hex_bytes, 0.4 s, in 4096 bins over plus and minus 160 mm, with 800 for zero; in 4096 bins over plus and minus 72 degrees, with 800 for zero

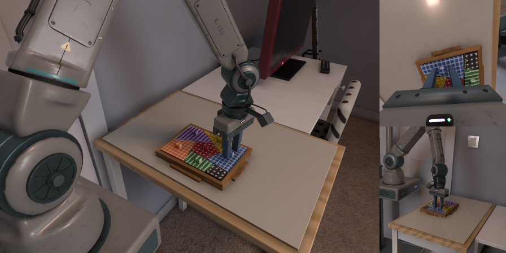R 112 449 523, 0 100 0, -71 0 -70, 31. Camera 501, 0 58 82, 100 0 0

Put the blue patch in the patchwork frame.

80685B581800800800737
